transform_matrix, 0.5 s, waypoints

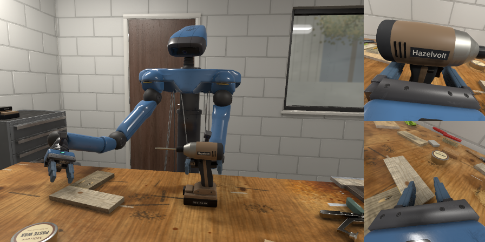R 780 -361 929, 72 56 -41, 69 -64 34, 47. L 768 126 989, 100 0 0, 0 -100 -7, 94. Camera 1478 138 1260, -98 -12 -16, -12 99 2
right matrix: 0.071 0.689 0.721 0.780 0.525 -0.641 0.560 -0.361 0.848 0.339 -0.407 0.929; gripper: 0.047
left matrix: 0.003 0.004 1.000 0.768 -0.070 -0.998 0.004 0.126 0.998 -0.070 -0.003 0.989; gripper: 0.094

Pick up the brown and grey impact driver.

right matrix: 0.070 0.689 0.721 0.779 0.525 -0.641 0.561 -0.361 0.848 0.339 -0.407 0.929
left matrix: 0.003 0.003 1.000 0.795 -0.070 -0.998 0.004 0.126 0.998 -0.070 -0.003 0.989
